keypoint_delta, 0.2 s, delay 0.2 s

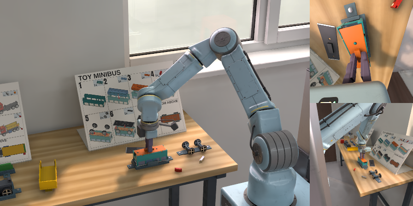R -24 948 1614, -1 100 0, 36 1 -93, 10. Camera 1016, 0 43 90, 100 0 0

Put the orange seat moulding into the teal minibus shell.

R500511500504500491497500510
